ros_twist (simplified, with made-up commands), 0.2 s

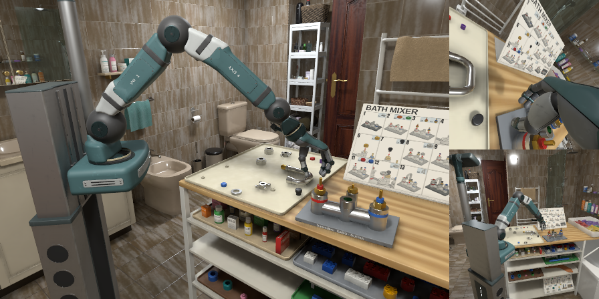R 693 -69 982, 4 -10 -99, 100 0 4, 32, tips 15 23 125, 24 71 125, 6 71 125. Base. Camera 358 -923 1359, 6 95 -31, 100 -8 -4

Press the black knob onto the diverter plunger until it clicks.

twist: {linear: {x: -0.075, y: 0.094, z: -0.044}, angular: {x: -0.33, y: 0.06, z: 0.58}}
gripper: {position: 0.032}
thumb: {thumb_x: 0.000, thumb_y: 0.000, thumb_z: 0.000}
index: {index_x: 0.000, index_y: 0.000, index_z: 0.000}
middle: {middle_x: 0.000, middle_y: 0.000, middle_z: 0.000}
cmd_vel: {linear: {x: 0.000, y: 0.000}, angular: {z: 0.00}}
